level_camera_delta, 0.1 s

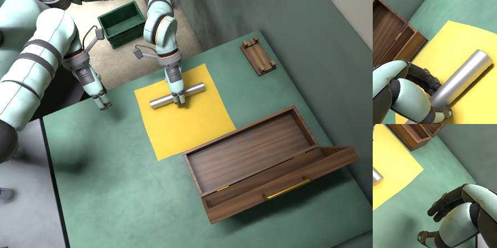R -284 617 300, 1 100 -2, 37 -2 -93, 26, tips 12 20 104, 18 58 105, 3 59 105. L -92 686 330, 0 100 0, -33 0 94, 23, tips 13 -20 105, 20 -56 105, 6 -56 106. Base. Camera 700, -9 94 33, 100 10 0

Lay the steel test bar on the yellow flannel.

R500500500500500500501t500500500i500500500m500500500 L500500500500500500508t500504500i500494500m500494500
